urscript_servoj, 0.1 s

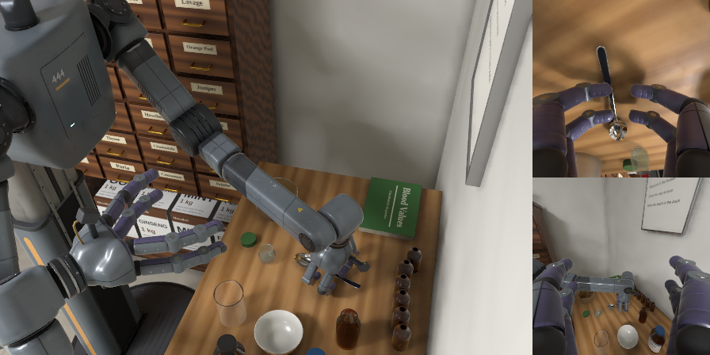R joints 0 22 36 117 -74 88 -144, 510 -285 511, 50 86 -7, 87 -50 5, 151, tips 22 -87 176, 22 87 176, -22 87 176, -22 -87 176. L joints 42 -13 -31 44 10 -95 98, 692 9 11, -10 10 -99, -39 -92 -5, 26, tips 22 21 156, 22 -24 157, -22 -22 155, -22 22 156. Torso joints 855. Camera 848 -766 1094, -27 68 -68, 95 31 -6
servoj([0.0074, 0.3897, 0.6327, 2.0411, -1.2970, 1.5288, -2.5102]) # right
rq_move(0) # right
set_thumb([0.022, -0.087, 0.176]) # right
set_index([0.022, 0.087, 0.176]) # right
set_middle([-0.022, 0.087, 0.176]) # right
set_ring([-0.022, -0.087, 0.176]) # right
servoj([0.7400, -0.2325, -0.5384, 0.7719, 0.1678, -1.6534, 1.7084]) # left
rq_move(212) # left
set_thumb([0.022, 0.021, 0.156]) # left
set_index([0.022, -0.024, 0.157]) # left
set_middle([-0.022, -0.022, 0.155]) # left
set_ring([-0.022, 0.022, 0.156]) # left
set_torso([0.855])

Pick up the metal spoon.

servoj([0.7804, -0.2434, -0.5242, 0.7195, 0.1907, -1.6253, 1.7035]) # left
rq_move(214) # left
set_index([0.022, -0.022, 0.156]) # left
set_ring([-0.022, 0.021, 0.155]) # left
